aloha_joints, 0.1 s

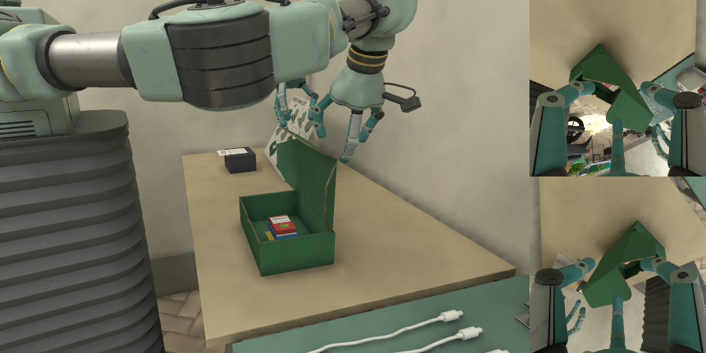R joints 88 51 -75 76 -109 107 -9, 576 -308 284, 8 40 -91, -100 0 -8, 74, tips 0 -45 147, 39 22 147, -39 22 147. L joints 90 7 -75 54 -114 104 -4, 617 -34 283, -4 -40 -91, 95 -29 9, 74, tips 0 45 146, 39 -22 146, -39 -22 146. Torso joints 420. Base. Camera 194 -819 441, 37 87 -34, 92 -40 -3
[1.564, 0.131, -1.309, 0.937, -1.986, 1.815, -0.076, 0.52, 0.000, 0.045, 0.146, 0.039, -0.022, 0.146, -0.039, -0.022, 0.146, 1.536, 0.897, -1.306, 1.329, -1.910, 1.870, -0.156, 0.52, 0.000, -0.045, 0.147, 0.039, 0.022, 0.147, -0.039, 0.022, 0.147, 0.420, 0.000, 0.000, 0.000]

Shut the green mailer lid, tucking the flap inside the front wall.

[1.584, 0.070, -1.349, 0.825, -1.976, 1.855, -0.179, 0.52, 0.000, 0.045, 0.146, 0.039, -0.023, 0.146, -0.039, -0.023, 0.146, 1.512, 0.903, -1.299, 1.354, -1.902, 1.861, -0.115, 0.52, 0.000, -0.045, 0.147, 0.039, 0.022, 0.146, -0.039, 0.022, 0.147, 0.420, 0.000, 0.000, 0.000]
